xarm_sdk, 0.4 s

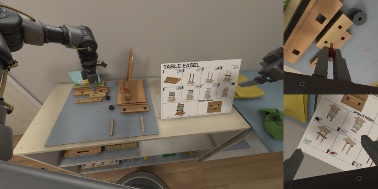R 531 -360 1054, 57 0 -82, -63 64 -44, 110. L 549 373 854, -14 12 -98, -75 -67 3, 11. Camera 129 12 1300, 68 11 -73, 15 -99 0
right.set_servo_cartesian([530.7, -360.4, 1054.3, -151.8, 21.7, -124.6])
right.set_gripper_position(850)
left.set_servo_cartesian([549.1, 372.8, 853.9, 178.3, 10.4, -48.6])
left.set_gripper_position(81)

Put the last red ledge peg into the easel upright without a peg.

right.set_servo_cartesian([530.8, -359.9, 1054.4, -151.8, 21.7, -124.6])
left.set_servo_cartesian([576.4, 304.4, 898.7, 174.5, -11.3, -61.9])
left.set_gripper_position(3)
